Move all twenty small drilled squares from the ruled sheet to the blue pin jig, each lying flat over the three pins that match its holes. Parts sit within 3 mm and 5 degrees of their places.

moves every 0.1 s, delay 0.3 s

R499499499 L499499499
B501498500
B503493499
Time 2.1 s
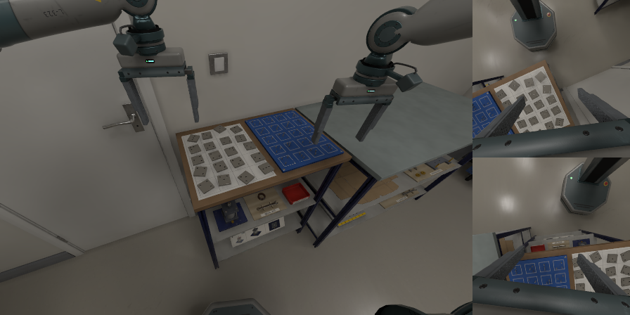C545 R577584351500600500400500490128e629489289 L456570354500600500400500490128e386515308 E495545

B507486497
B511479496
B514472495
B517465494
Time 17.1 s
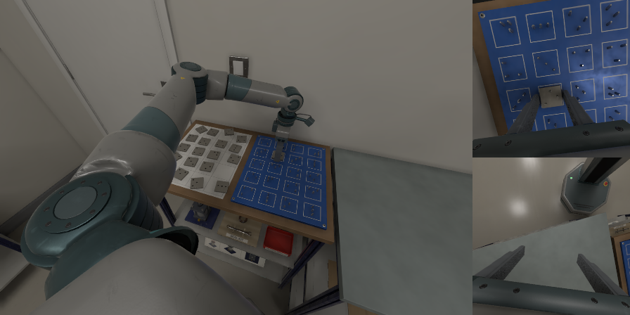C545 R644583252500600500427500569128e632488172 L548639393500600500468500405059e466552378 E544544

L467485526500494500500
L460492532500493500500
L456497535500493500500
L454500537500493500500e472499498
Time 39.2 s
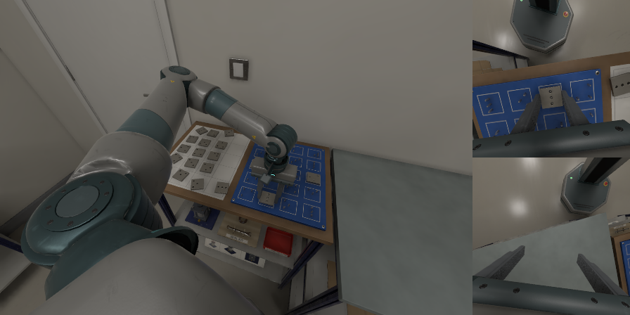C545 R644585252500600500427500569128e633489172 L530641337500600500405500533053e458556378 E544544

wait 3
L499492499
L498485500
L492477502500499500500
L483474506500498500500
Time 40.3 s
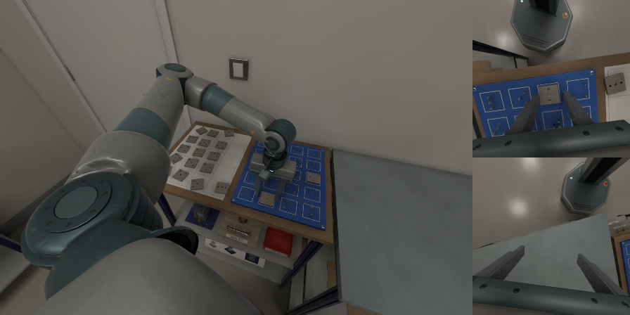C545 R644585252500600500427500569128e633489172 L527635338500600500405500531058e451552378 E544544

L441503520500495501500
L441506520500494501500
L446508517500494501500
L453510515500494500500
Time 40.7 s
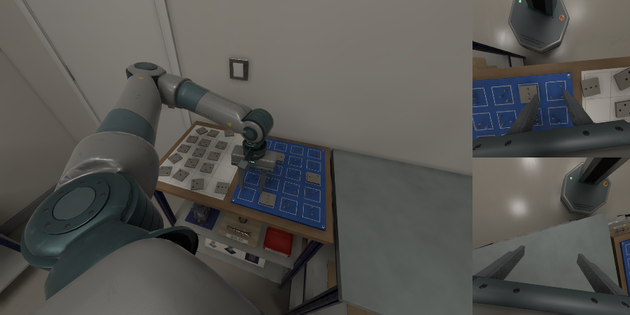C545 R644585252500600500427500569128e633489172 L510633344501600500403501525058e428553373 E544544

L465509511500495500500
L476508507500496501500
L486505504
hold
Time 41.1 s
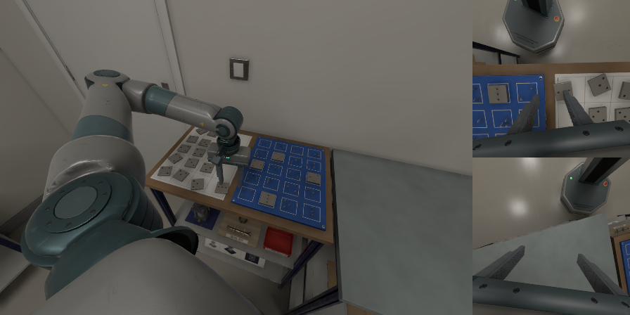C545 R645585252500600500427500569128e633489172 L492636351501600499402501518058e408555364 E544544

hold
hold
hold
L500507498
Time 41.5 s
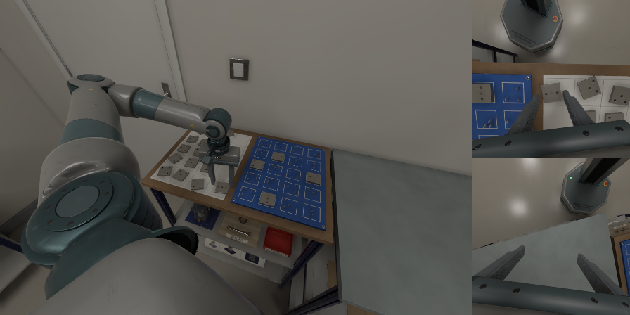C545 R645585252500600500427500569128e633489172 L488638352500600499401500516058e405555363 E544544

L500514498
L499517498
L499516499
L499511499
L500507499
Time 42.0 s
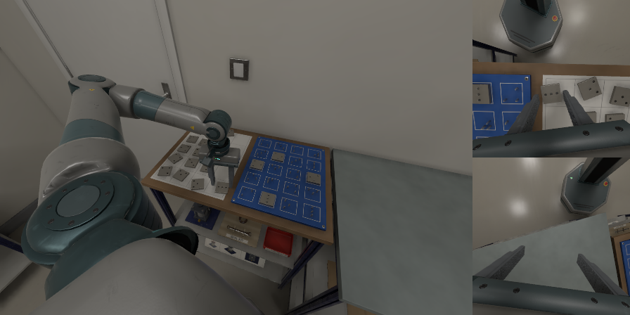C545 R645585252500600500427500569128e633489172 L488641352499600500401499516058e406556363 E544544

hold
hold
hold
L499499499500500499482
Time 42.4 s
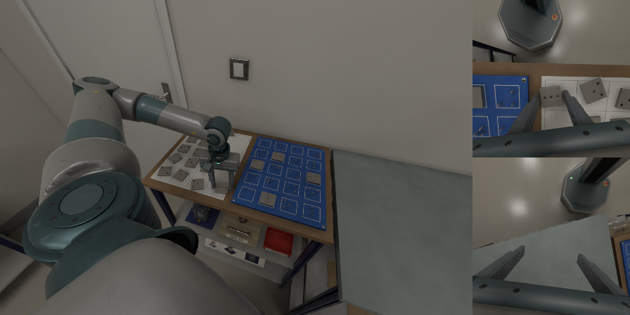C545 R645585252500600500427500569128e633489172 L488645352499600499401499516058e407557363 E544544

hold
hold
hold
hold
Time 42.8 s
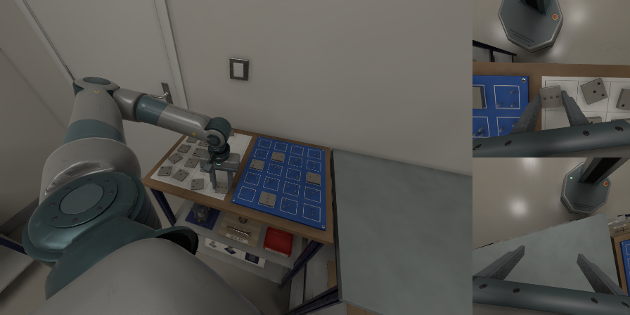C545 R645585252500600500427500569128e633489172 L488645352500600499401500516050e406557363 E544544

hold
L500492499
L501484498501499500500
L507476496501492500500e509491506
L516473493500485500500
L529474490500479501500
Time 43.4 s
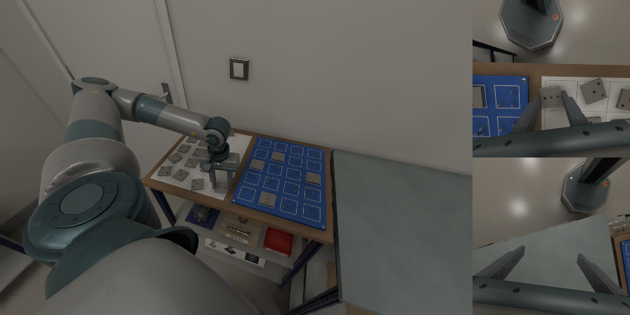C545 R645585252500600500427500569128e633489172 L488643352500600500401500516050e406557363 E544544

L539477486500477500500
L548484483500477500500
L553489480500477500500e566492526
L556494479500476500500e571494524
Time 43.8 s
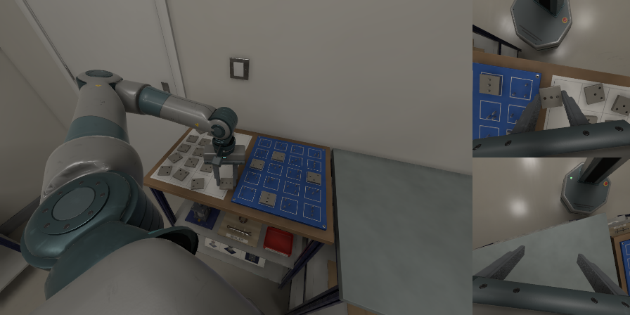C545 R645584252500600500427500569128e633489172 L496634349500600500400500495050e415553368 E544544

L557496479500476500500e572496520
L557498478500476499500e573497514
L557499478500476499500
L556499478500476499500
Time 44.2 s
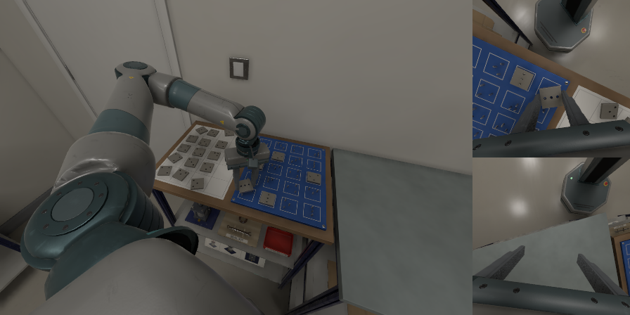C545 R644585252500600500427500569128e633489172 L514632343499600500405499468050e438551376 E544544

L556498479500476499500
L556498479500476499500
L556499479500476499500
L556501479500476499500e564502491
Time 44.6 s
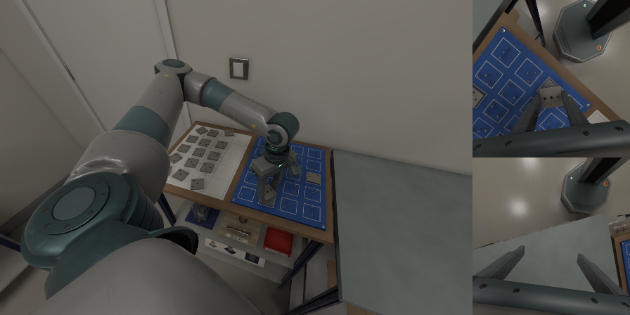C545 R644585252500600500427500569128e633489172 L533632336499600500418499443050e462551378 E544544

L555502480500477499500e560502489
L551505482500477499500
L544507484500477499500
L533508488500476499500
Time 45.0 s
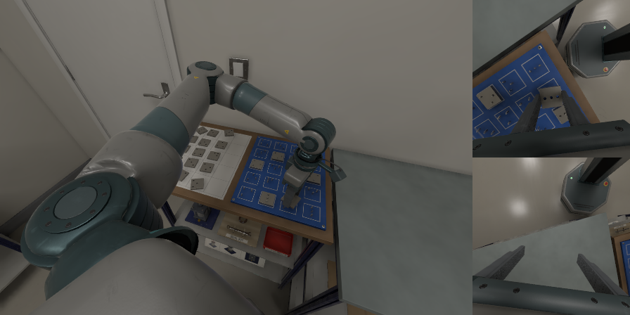C545 R644585252500600500427500569128e632489172 L553632329499600500437499422050e483551376 E544544

L522508492501477499500
L511505495501484499500
hold
hold
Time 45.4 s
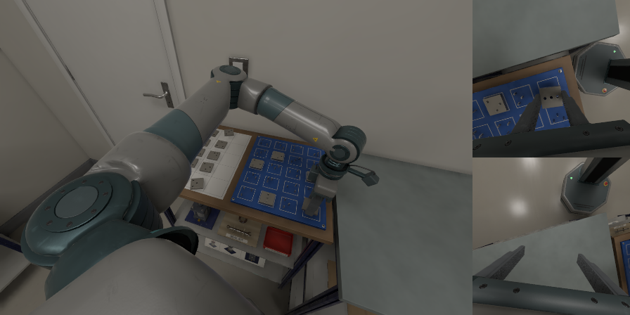C545 R644584252500600500427500569128e632489172 L565635325500600500461500408050e496554373 E544544

hold
hold
hold
hold
L498499501
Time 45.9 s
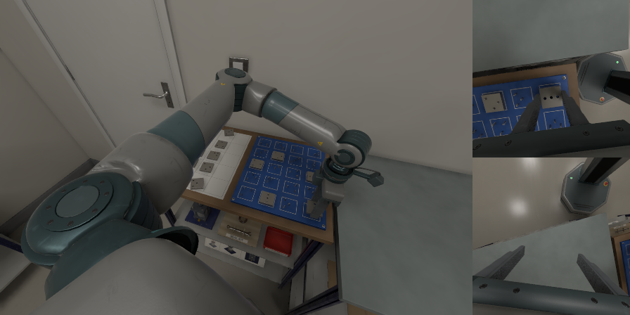C545 R644584252500600500427500569128e632489172 L567635324500600500468500405050e498554372 E544544

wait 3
L498504500
L498508500
L498512501
L498512501
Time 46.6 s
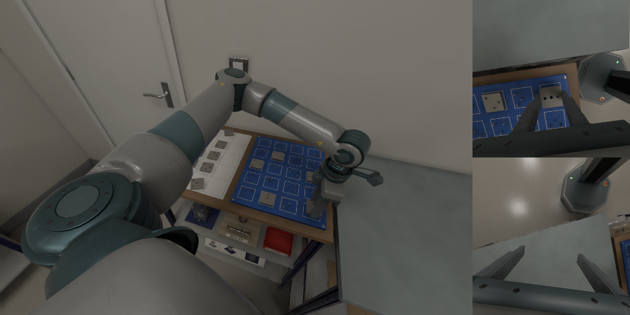C545 R644584252500600500427500569128e632489172 L567636325500600500468500405050e498555372 E544544

L498509500
L499506500500500500510
L499503500500500500509
hold
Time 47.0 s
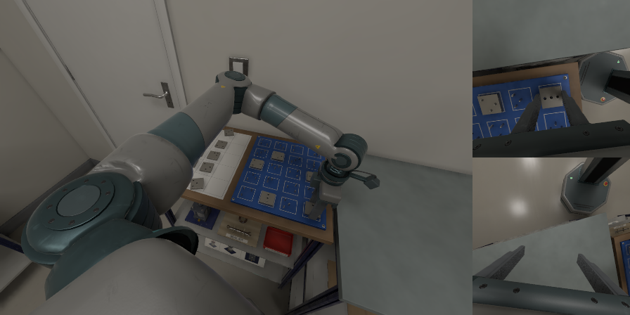C545 R644584252500600500427500569128e632489172 L566640325500600500468500405050e497557372 E544544

hold
hold
hold
L498492499
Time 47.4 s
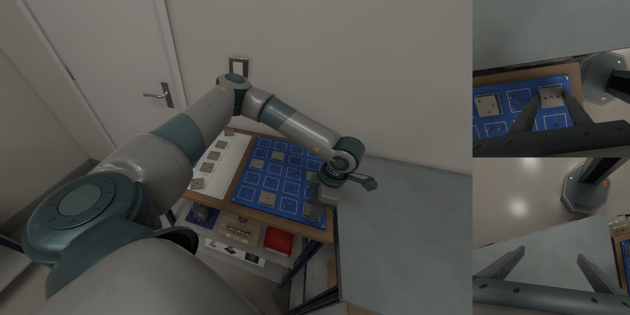C545 R644584252500600500427500569128e632489172 L567641325500600500468500405059e498558372 E544544

L497484500
L490476503500499500500
L480474506500497500500
L465478510500495500500e467485510
L453485514500494500500e455488512
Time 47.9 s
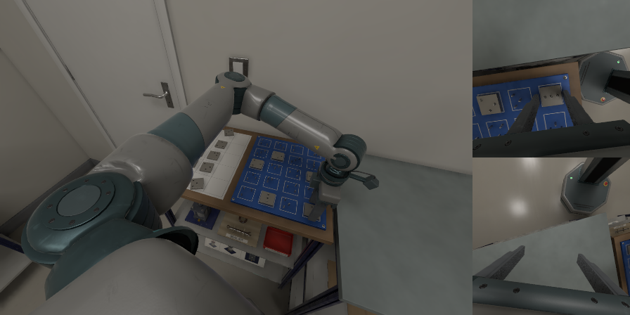C545 R644585252500600500427500569128e632489172 L566637325500600500468500405059e496556373 E544544

L442493517500493500500e443493513
L436497519499493500500
L433499519499493500500
L432500519500493501500
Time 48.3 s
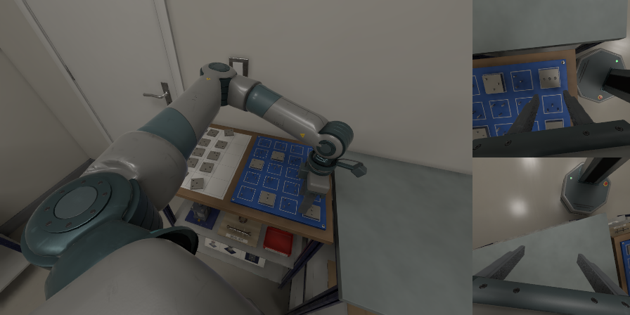C545 R644585252500600500427500569128e632489172 L552631329501600500474501403059e482551376 E544544

L432499519500493501500
L433499520500493501500
Re500500503 L432499520500493501500e419499489
L432499520500493501500
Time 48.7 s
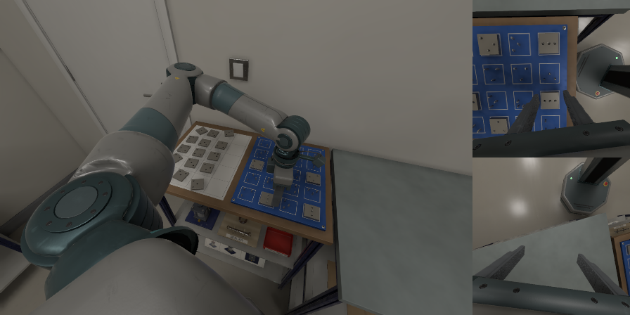C545 R644586252500600500427500569128e633489172 L530632336501600500482500402059e457553378 E544544

L432499519500492501500
L433500519500492501500
L433501519500493501500
L433502519500493501500
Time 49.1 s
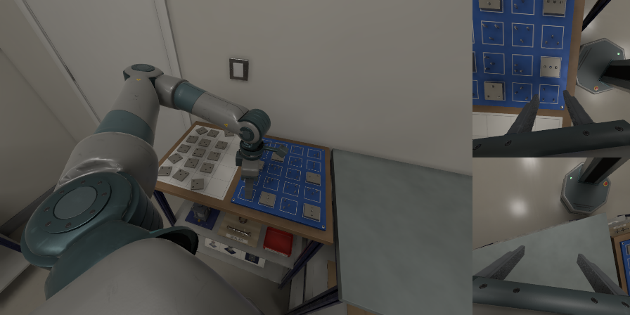C545 R644585252500600500427500569128e633489172 L507632343501600500491500400059e428553373 E544544

L433504519500493500500
L434506519500493500500
L439508517501493501500
L447509515501493501500e454504457
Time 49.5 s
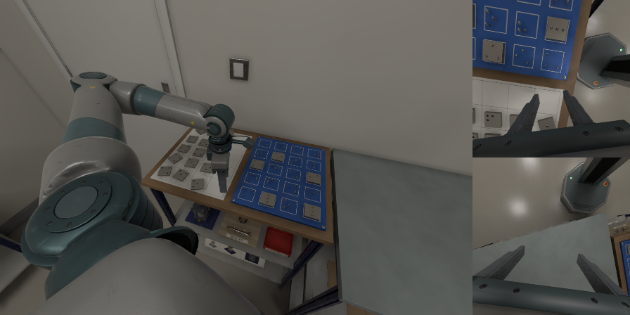C545 R645585252500600500427500569128e633489172 L485633350501600499499499400059e401554360 E544544

L460509511501494501500e468504467
L473508508500495501500e480505478
L486505504
L494503501500498500500
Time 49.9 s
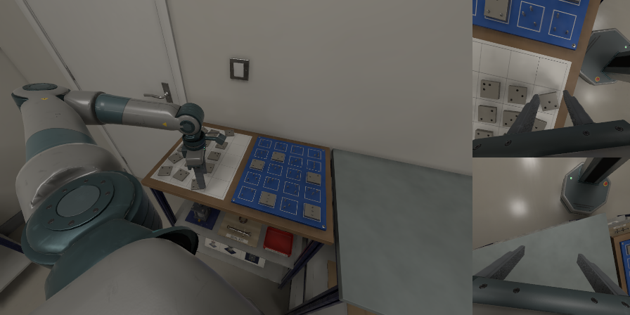C545 R645585252500600500427500569128e633489173 L467636355500600500507500400059e383555344 E544544

hold
L499499499
hold
hold
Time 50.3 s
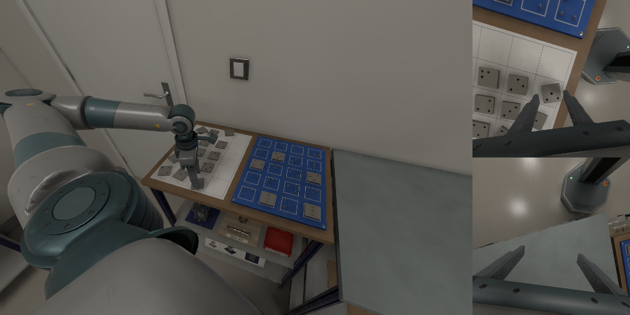C545 R645585252500600500427500569128e633489173 L463637357500600499510499401059e380556341 E544544

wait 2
L501499498
hold
L501499498
hold
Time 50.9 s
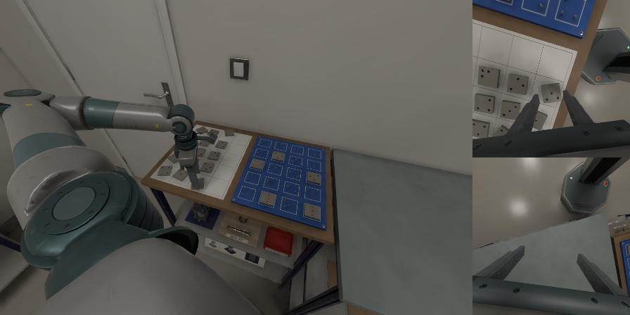C545 R645585252500600500427500569128e633489173 L463637357500600500510500401059e380556341 E544544

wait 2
L500506499
L500513499
L499517499
L499516499
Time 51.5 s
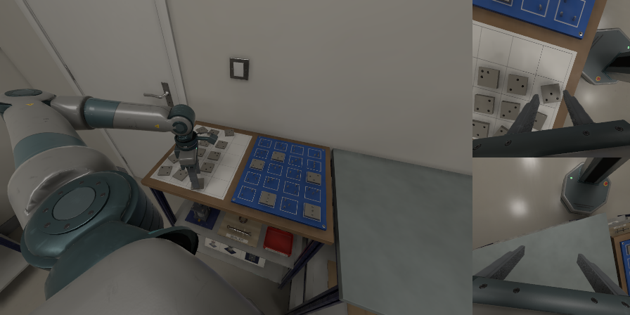C545 R645585252500600500427500569128e633489173 L463637356500600500510500401059e380556341 E544544

L499512499
L500507498
L500503499
hold
